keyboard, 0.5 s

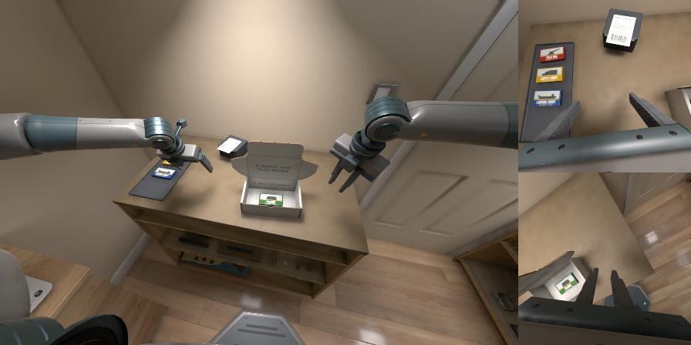R 256 424 372, 1 98 19, 63 14 -76, 30. L -264 495 524, 5 91 42, 99 0 -11, 116. Base. Camera 612, 0 71 71, 100 0 0

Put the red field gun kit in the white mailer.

L> a76 f2 w118 i8 e1 l1
